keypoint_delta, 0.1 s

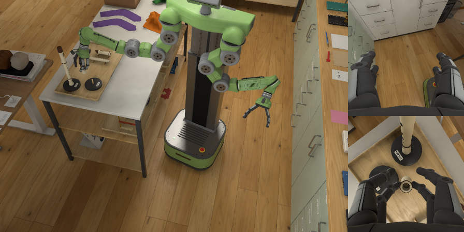R -619 1484 1629, -28 93 -25, -67 -1 74, 44, tips 18 -30 147, 18 30 146, -18 19 148, -18 -18 148. L 516 1526 1209, -37 64 -67, -86 3 50, 126, tips 18 74 147, 18 -74 147, -18 -74 147, -18 74 147. Base. Camera 1607, 1 78 63, 100 -1 0

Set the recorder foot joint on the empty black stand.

R508488493535500495506501474t500500500i500499500m500478492r500521492 L500500500501500500501501500 B500500500
